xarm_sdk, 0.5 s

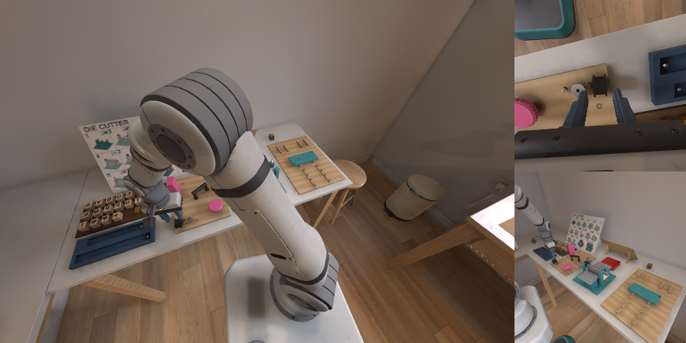R 347 381 67, 0 -1 -100, -3 100 -1, 35. Base. Camera 0 135 657, 65 -13 -75, -19 -98 0
arm.set_servo_cartesian([347.4, 381.3, 66.7, -179.6, 0.1, -178.0])
arm.set_gripper_position(271)
base.move(0.0, 0.0, 0.0)

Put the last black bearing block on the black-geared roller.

arm.set_servo_cartesian([347.0, 380.3, 42.4, -180.0, -0.1, -178.3])
base.move(0.1, 0.0, 0.0)
